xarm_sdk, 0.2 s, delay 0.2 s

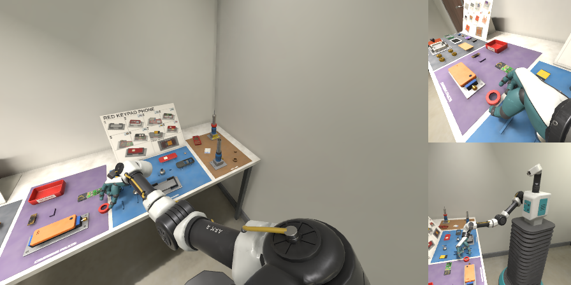R 654 24 36, -18 64 -74, 96 27 0, 37, tips 15 11 124, 15 82 125, 7 43 74, -10 40 66, -21 39 60. Base. Head -43 35. Camera 76 -63 638, 57 -56 -59, -69 -73 3
arm.set_servo_cartesian([654.2, 23.5, 35.6, -179.9, -42.0, 105.5])
arm.set_gripper_position(324)
arm.move_thumb(15.1, 11.1, 124.4)
arm.move_index(14.9, 82.2, 125.3)
arm.move_middle(6.5, 43.2, 74.3)
arm.move_ring(-9.7, 39.9, 66.2)
arm.move_little(-21.0, 38.7, 59.7)
base.move(0.0, 0.0, 0.0)
head.move(-43.5, 34.7)

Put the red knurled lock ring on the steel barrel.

arm.set_servo_cartesian([650.9, 38.4, 14.8, -180.0, -41.9, 105.5])
arm.set_gripper_position(328)
arm.move_thumb(15.0, 11.2, 124.4)
arm.move_index(15.2, 83.1, 124.8)
arm.move_middle(6.5, 43.2, 74.4)
arm.move_ring(-9.8, 40.0, 65.6)
arm.move_little(-20.8, 38.6, 59.7)
base.move(0.1, -0.1, 0.0)
